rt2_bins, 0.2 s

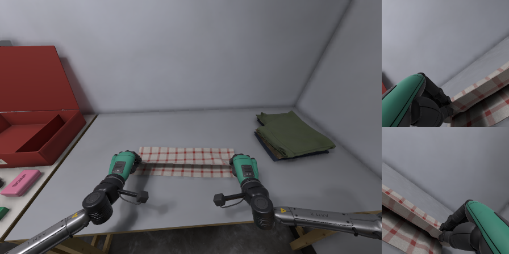R 502 -165 39, 62 -2 -78, 78 -2 62, 0, tips 14 45 125, 22 52 126, 4 49 127, -13 46 122, -28 49 109. L 514 212 43, 63 -1 -77, -77 1 -63, 0, tips 16 -42 124, 22 -51 126, 4 -44 124, -12 -47 122, -28 -49 109. Base. Head 0 30. Camera 163 0 510, 77 0 -64, 0 -100 0

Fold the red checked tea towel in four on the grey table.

0 123 128 121 128 123 128 255 128 128 128 128 128 128 128 128 128 128 128 128 128 128 128 123 128 121 128 122 128 255 128 128 128 128 128 128 128 128 128 128 128 128 128 128 128 128 128 128 128 128
